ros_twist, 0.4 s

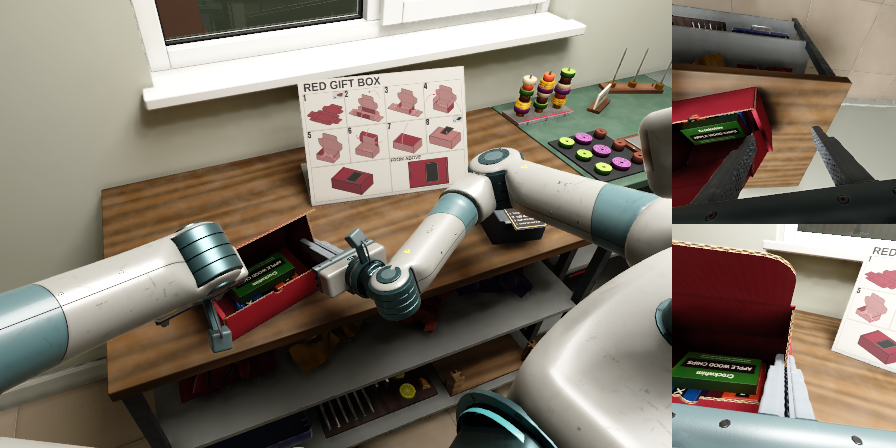R 626 40 93, 94 8 -33, 7 -100 -3, 2. L 550 300 159, 54 4 -84, -6 100 1, 80. Base. Camera 29 357 751, 63 -40 -67, -54 -84 0

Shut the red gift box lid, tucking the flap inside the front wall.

right_twist: {linear: {x: 0.000, y: -0.001, z: 0.000}, angular: {x: 0.00, y: 0.00, z: 0.00}}
right_gripper: {position: 0.000}
left_twist: {linear: {x: 0.046, y: 0.000, z: 0.119}, angular: {x: 0.42, y: 0.26, z: -1.09}}
left_gripper: {position: 0.080}
cmd_vel: {linear: {x: 0.000, y: 0.000}, angular: {z: 0.000}}
